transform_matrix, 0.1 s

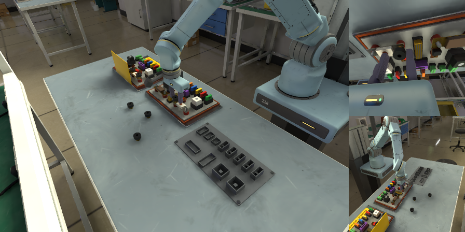R 507 -248 65, 0 0 -100, 5 -100 0, 40. Base. Camera 871 320 533, -41 -64 -65, -81 58 -6
matrix: 0.999 0.046 -0.004 0.507 0.046 -0.999 0.000 -0.248 -0.004 0.000 -1.000 0.065; gripper: 0.040
base: 0.000 0.000 0.000

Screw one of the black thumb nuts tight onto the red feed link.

matrix: 0.950 0.311 -0.004 0.512 0.311 -0.950 -0.001 -0.252 -0.004 0.000 -1.000 0.064
